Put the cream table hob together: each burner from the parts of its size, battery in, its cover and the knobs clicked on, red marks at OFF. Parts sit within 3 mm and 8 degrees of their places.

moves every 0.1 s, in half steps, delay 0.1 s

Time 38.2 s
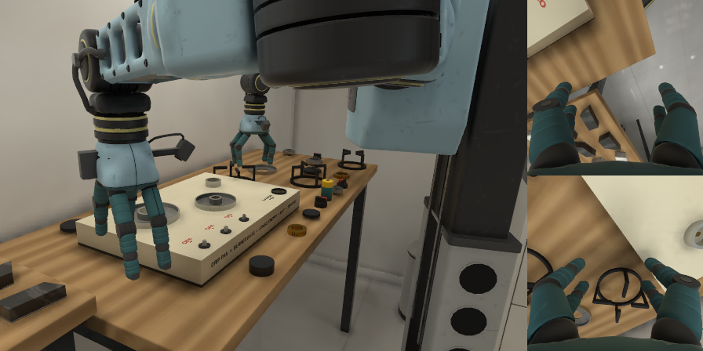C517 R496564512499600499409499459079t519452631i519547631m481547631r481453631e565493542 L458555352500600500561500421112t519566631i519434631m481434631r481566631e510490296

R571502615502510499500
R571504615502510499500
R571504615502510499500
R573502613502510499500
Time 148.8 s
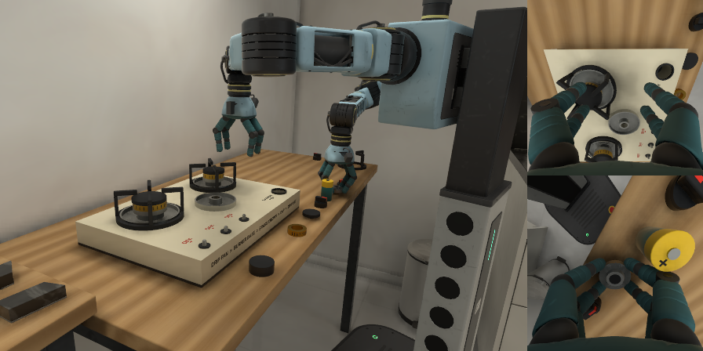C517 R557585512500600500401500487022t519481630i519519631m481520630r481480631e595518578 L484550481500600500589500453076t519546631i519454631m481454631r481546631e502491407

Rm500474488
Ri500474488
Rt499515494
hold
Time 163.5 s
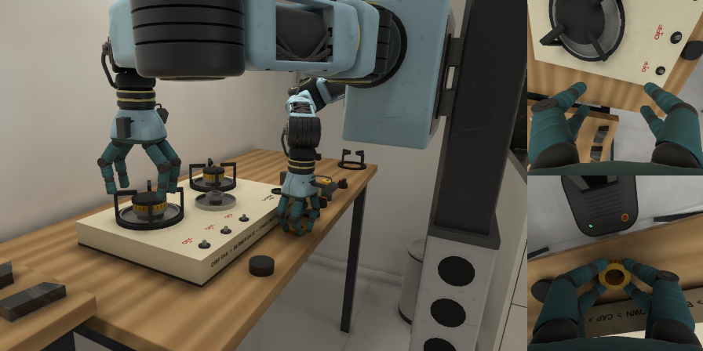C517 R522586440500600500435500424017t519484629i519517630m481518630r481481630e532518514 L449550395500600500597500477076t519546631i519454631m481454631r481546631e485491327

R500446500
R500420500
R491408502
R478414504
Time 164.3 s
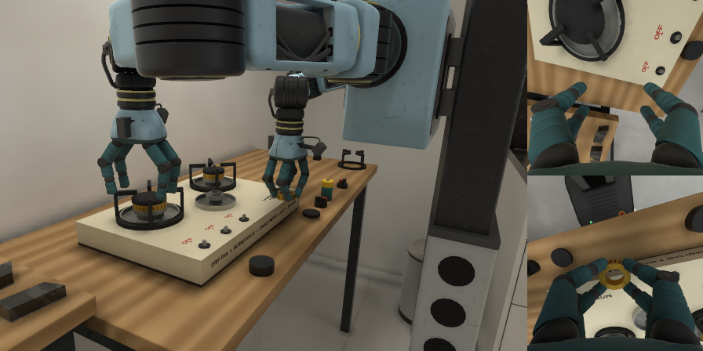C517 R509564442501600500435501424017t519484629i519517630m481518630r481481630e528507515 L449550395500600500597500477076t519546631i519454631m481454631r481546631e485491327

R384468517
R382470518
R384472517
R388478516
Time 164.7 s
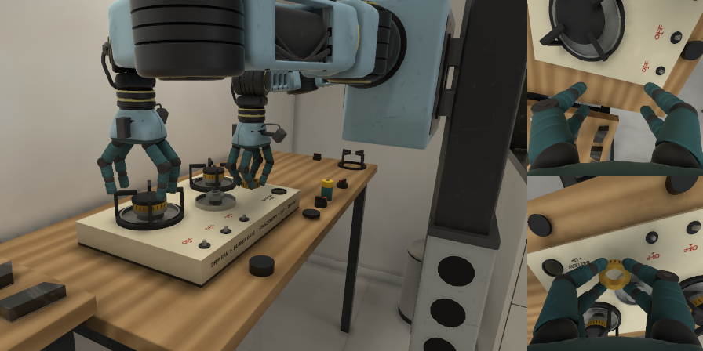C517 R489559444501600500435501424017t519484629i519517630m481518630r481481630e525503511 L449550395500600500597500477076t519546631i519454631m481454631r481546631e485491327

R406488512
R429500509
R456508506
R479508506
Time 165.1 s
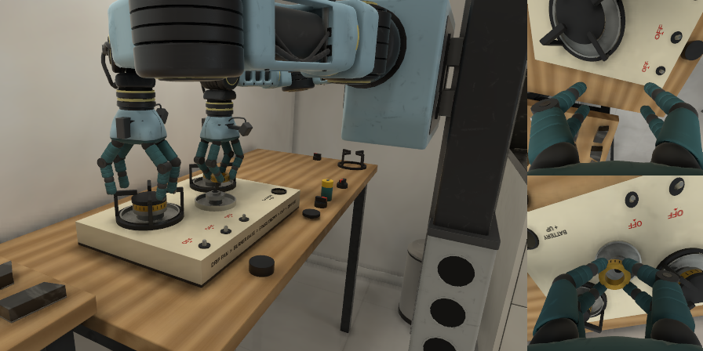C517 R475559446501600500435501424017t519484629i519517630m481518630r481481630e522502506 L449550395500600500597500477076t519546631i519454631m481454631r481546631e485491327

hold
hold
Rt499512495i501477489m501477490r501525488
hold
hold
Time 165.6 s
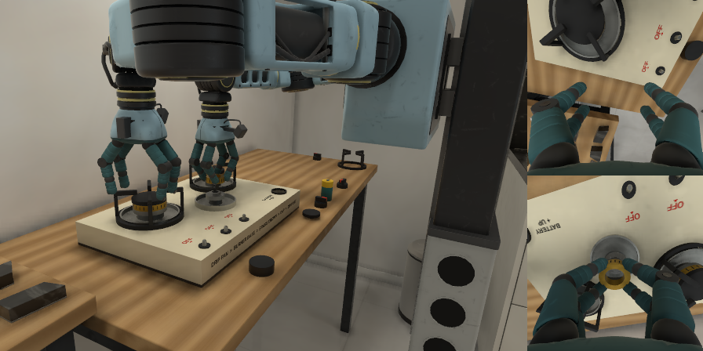C517 R474559446500600500435500424017t519484629i519517630m481518630r481481630e522502505 L449550395500600500597500477076t519546631i519454631m481454631r481546631e485491327

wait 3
R504510499
R504522499
R504528499
R504528499
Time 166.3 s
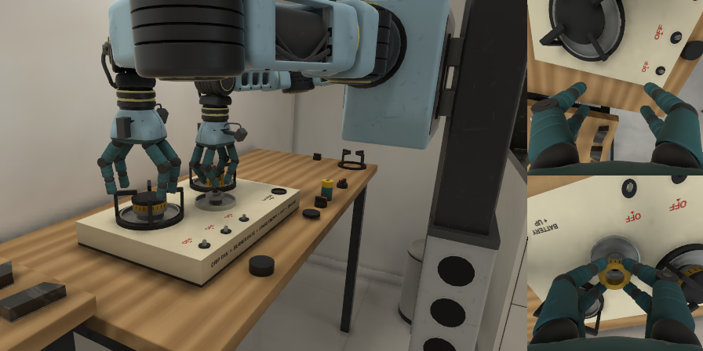C517 R474562446500600500435500424017t519484629i519517630m481518630r481481630e523504505 L449550395500600500597500477076t519546631i519454631m481454631r481546631e485491327

R503524500
R503520500
R503512500
hold
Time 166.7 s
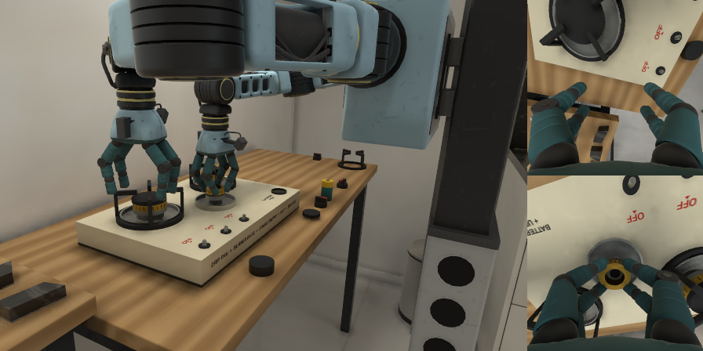C517 R474566446500600500435500424017t519484629i519517630m481518630r481481630e523506504 L449550395500600500597500477076t519546631i519454631m481454631r481546631e485491327

hold
hold
Rt499509497i501482493m501483493r501519492 Lt500493500i500506500m500505500r500494500
Rt500503499i500494498m500494498r500507498 Lt500497500i500503500m500502500r500497500
Rt500499500i500501500m500501500r500499500 Lt500491500i500513500m500513500r500486500
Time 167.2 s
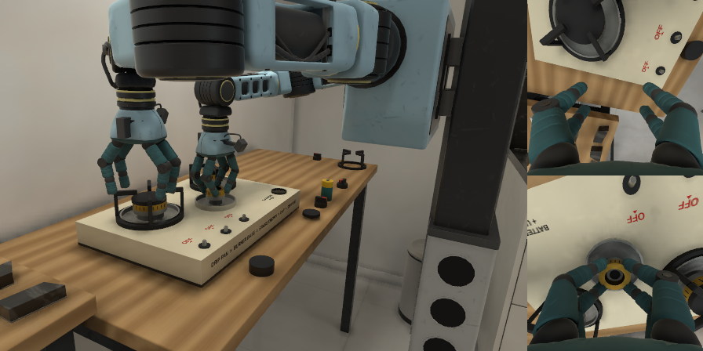C517 R474567446500600500435500424018t519483630i519517630m481519630r481481630e523506504 L449550395500600500597500477069t519542631i519457631m481456631r481543631e485491327

Rt500497500i500503500m500503500r500497500 Lt500495500i500505500m500504500r500495500
Rt500495500i500505500m500504500r500495500 Lt500495500i500505500m500504500r500495500
Rt499481500i500519500m500518500r500482500 Lt500496500i500506499m500506499r500494499
Rt499470500i500528500m500529500r500473500 Lt500488499i500518497m500518497r500482497
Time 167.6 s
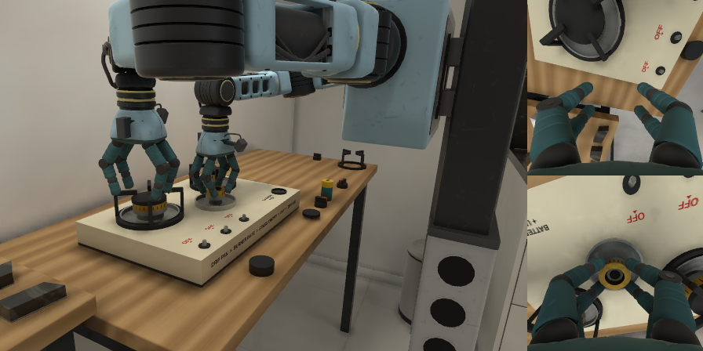C517 R474567446500600500435500424034t519475630i519525630m481525630r481474631e523506504 L449550395500600500597500477055t519536631i519464631m481463631r481535631e485491327

Rt499478501i500522501m500522501r500479501 Lt500496500i500506500m500505500r500494500
Ri500513500m500512500 Lt500502501i500496501m500497501r500505501
Rr500496500 Lm500493501
Lt500504500m500495500
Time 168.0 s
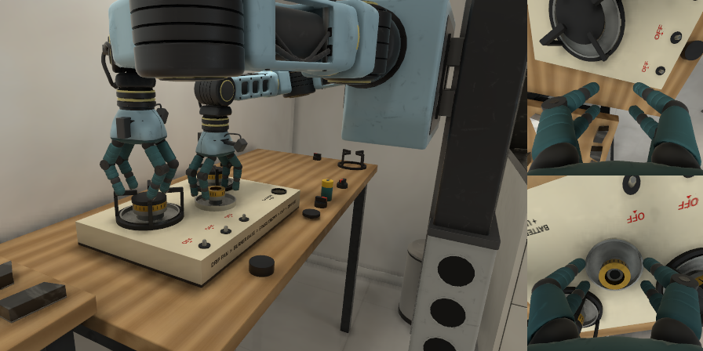C517 R474567446500600500435500424077t519453631i519546631m481546631r481453632e523506504 L449550395500600500597500477049t519533631i519468631m481467631r481532631e485491327

hold
Lr500501500
hold
R503496500
R504478502e497484502
R505458504
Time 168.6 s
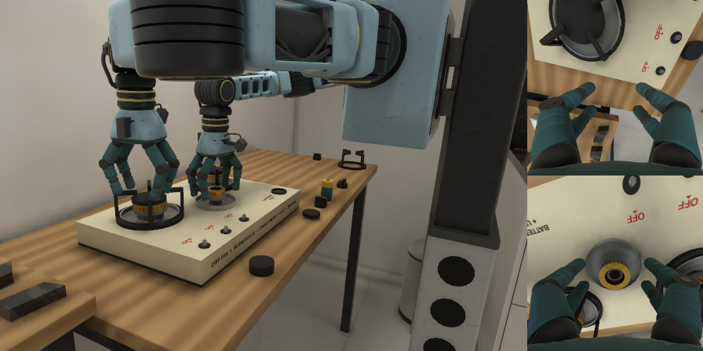C517 R474566446500600500435500424078t519453631i519547631m481547631r481453631e523505505 L449550395500600500597500477054t519535631i519466631m481465631r481535631e485491327

R512434516500502500500
R522422531500506500500 L505498504500502500500
R537436557500512500500 L517498515500508500500
R554460582500516500500 L530500530500518500500
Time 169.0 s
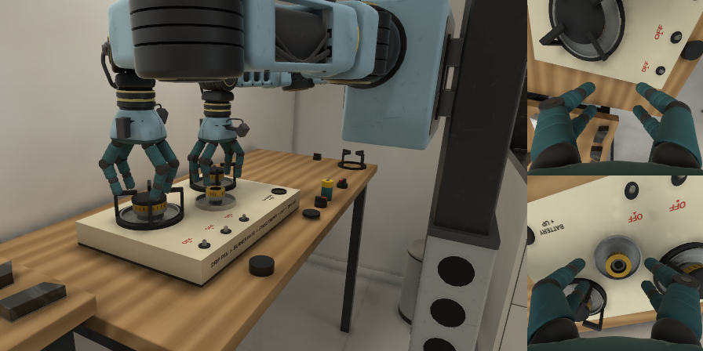C517 R476555449500600500434500425078t519453631i519547631m481547631r481453631e524500511 L449550395500600500597500476054t519535631i519466631m481465631r481535631e484491327

R566482601500520500500 L552502554500532500500
R573494610502522499500e571496602 L571504572500542500500
R578498614500522497500e580494597 L583506585500550500500
R579500616500522497500 L590506587500554500500
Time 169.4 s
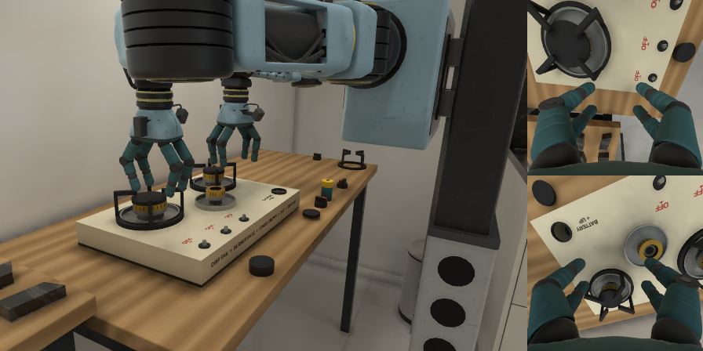C517 R486552466499600500426499433078t519453631i519547631m481547631r481453631e536499529 L458551404500600500591500458054t519535631i519466631m481465631r481535631e479492333

R581500614500522497500 L593506587500556500500
R581502614502524499500 L596506588500556500500
R581502614502524499500 L597512587502556499500e447506589
R583504613500522497500 L599516585502554499500e450508599
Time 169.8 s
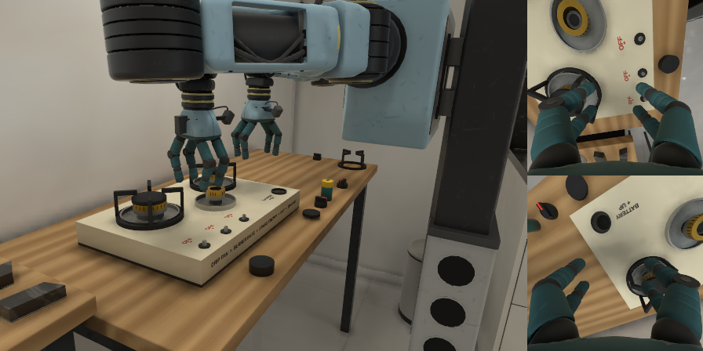C517 R500552486499600500417499444078t519453631i519547631m481547631r481453631e555499543 L473552420499600499572500430054t519535631i519466631m481465631r481535631e470493346

R583506613500522497500 L599520582502554499500e456510610
R583506610500522497500 L600522580502554499500e464516617
R583506610502522499500 L600524577502554499500e474518626
R584506609502522499500 L600524577502554499500e482520627
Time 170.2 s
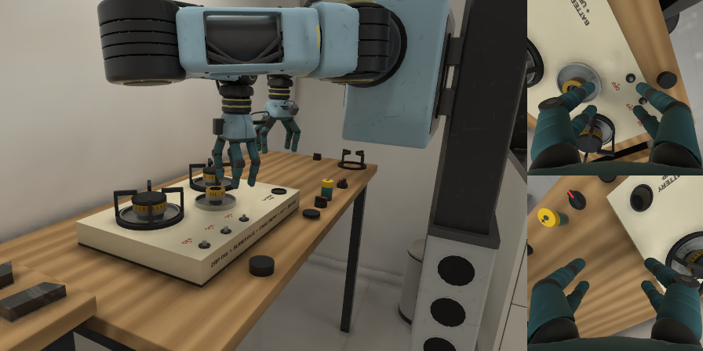C517 R513553505500600500411499455078t519453631i519547631m481547631r481453631e579497551 L490556434499600499545500411054t519535631i519466631m481465631r481535631e463495366

R584506609502524499500 L600524574502554499500e496520635
R586506608502524499500 L602524573502554499500
R586506608502522499500 L604524572502554499500
R586504605502522499500 L605524570502554499500
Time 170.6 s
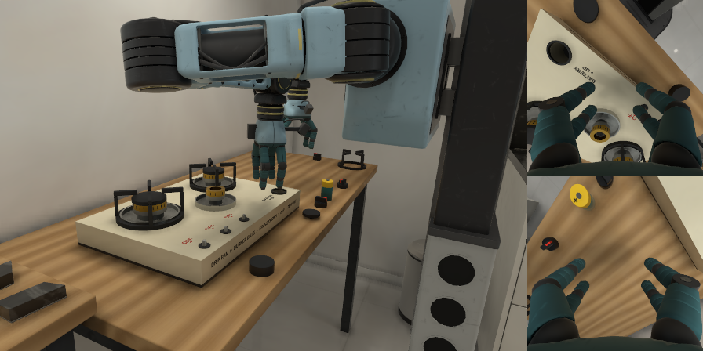C517 R528554524499600500405499468078t519453631i519547631m481547631r481453631e603494549 L508560447499600499514499401054t519535631i519466631m481465631r481535631e463499390

R586504605502522499500 L605524568502554499500
R585504604502522499500 L603526564502554499500
R587504602502522499500 L590532554502546499500
R587504602502522499500 L571540543502538499500
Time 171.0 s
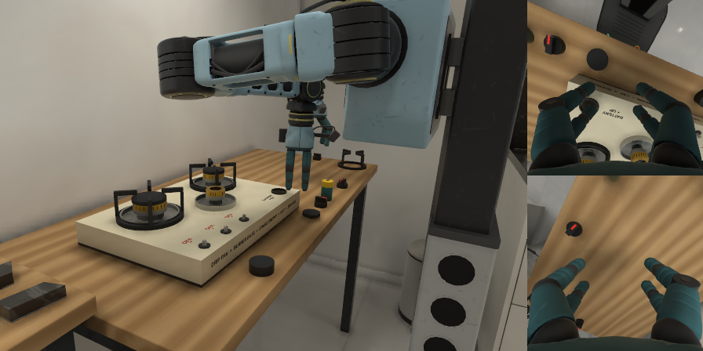C517 R543555543499600500402499481078t519453631i519547631m481547631r481453631e620489542 L526565460500600499482499402054t519535631i519466631m481465631r481535631e471503411

R588504601502522499500e561488461 L545544526502524499500
R588504601502522499500e549494465 L521544511
R590504600502522499500 L507532502502504499500
R590504600502522499500 L502516499
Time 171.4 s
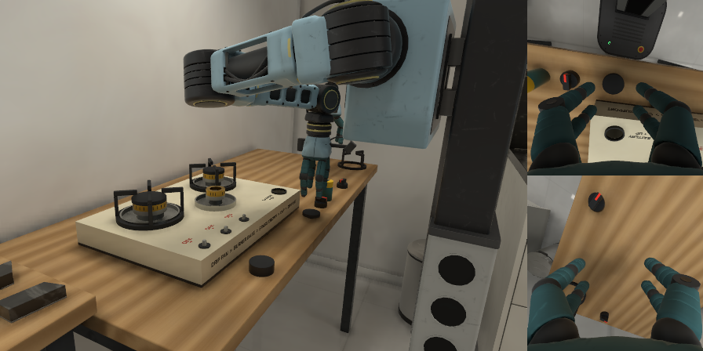C517 R558556561499600499400499494078t519453631i519547631m481547631r481453631e630487535 L534572464500600499468499405054t519535631i519466631m481465631r481535631e475507416

R590504600502524499500
R592502599502524499500
R592502599502524499500
R590504597502522499500
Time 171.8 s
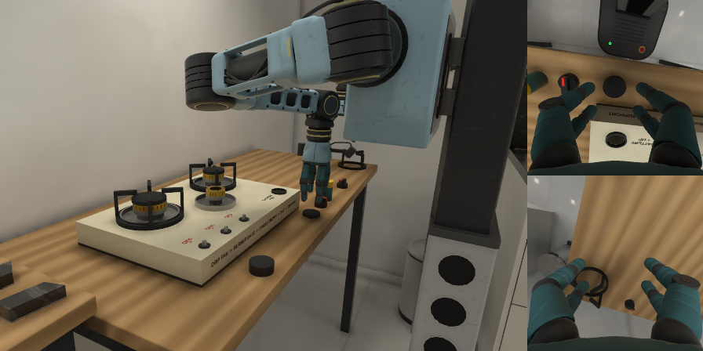C517 R574557579499600499400500508078t519453631i519547631m481547631r481453631e633486533 L534573464500600499468500405054t519535631i519466631m481465631r481535631e475507416

R588506594502522499500e492510509
R582510586502520499500
R564518567503516498500
R541526544503510498500
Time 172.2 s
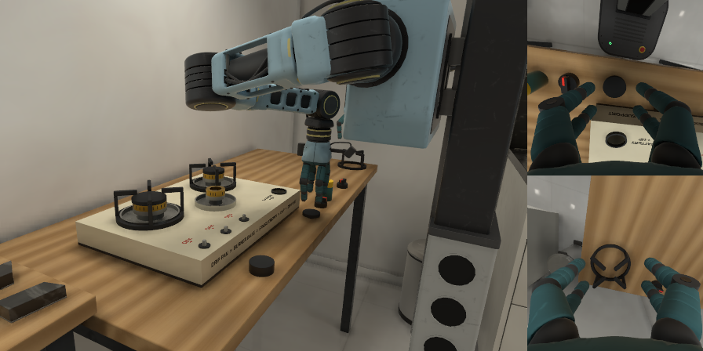C517 R589558595499600499402500521078t519453631i519547631m481547631r481453631e631487534 L534573465500600500468500405054t519535631i519466631m481465631r481535631e475507416

R522520521
R508510507
hold
hold
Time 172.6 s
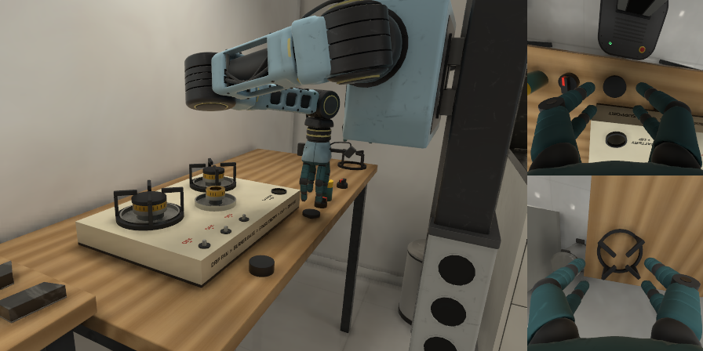C517 R593562600500600500403500524078t519453631i519547631m481547631r481453631e630488535 L534573464500600500468500405054t519535631i519466631m481465631r481535631e475507416

hold
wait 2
R498498494 L499500496
hold
R498498494
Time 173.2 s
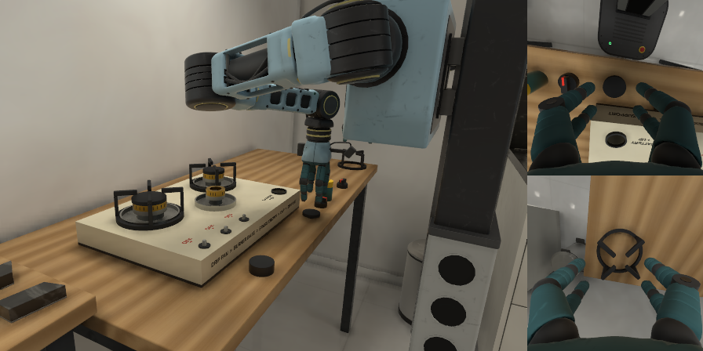C517 R593562599500600500403500523078t519453631i519547631m481547631r481453631e630488535 L533574464500600500468500405054t519535631i519466631m481465631r481535631e475507416

hold
hold
hold
L499512498501500502500t500495500i500505500m500505500r500495500
L498528501
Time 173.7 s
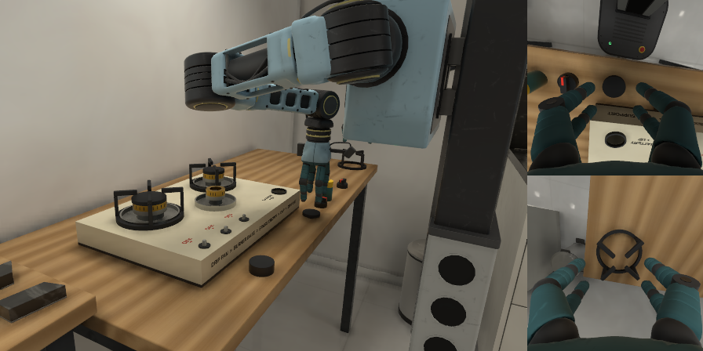C517 R592562599500600500403500523078t519453631i519547631m481547631r481453631e630488535 L533574464500600500468500405052t519534631i519466631m481466631r481534631e475507416

L498548501t500498500i500501500m500501500r500499500
L498558501t500495499i500509498m500509499r500491499
L499554498t500499500i500502500m500501500r500499500e508518504
L500544497t500493499i500510498m500510498r500490498
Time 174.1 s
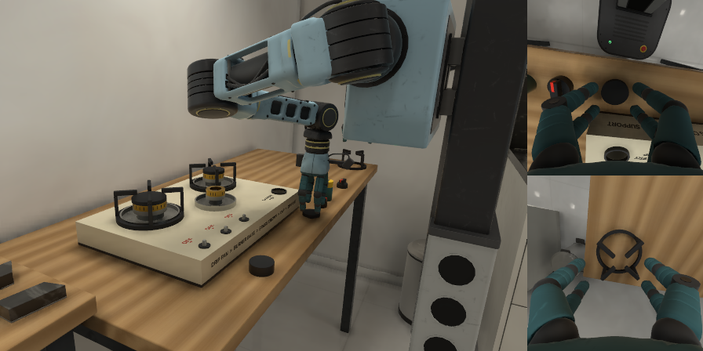C517 R592562599500600500403500523078t519453631i519547631m481547631r481453631e630488535 L533583465499600500468500405040t519529631i519473631m481472631r481528631e477511416

L500526497t500501500i500498500m500498500r500502500
hold
Lt500503501m500496501
hold
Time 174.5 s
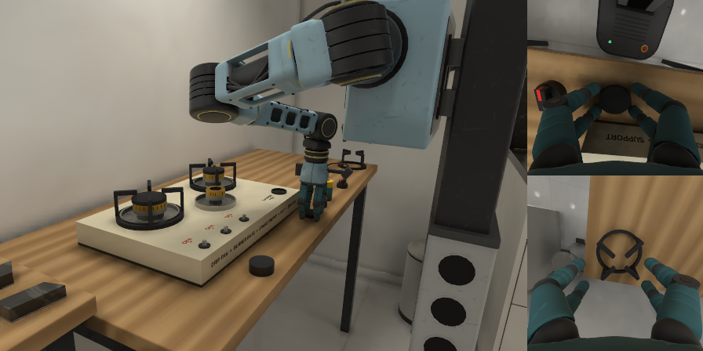C517 R592562599500600500403500523078t519453631i519547631m481547631r481453631e630488535 L533586465499600500468500405042t519530631i519472631m481471631r481529631e477512417

hold
Lt500488500i500511500m500512500r500488500
Lm500512500r500488500
Lt500488500i500511500m500512500r500488500
Lt500497498i500505498m500506498r500494498
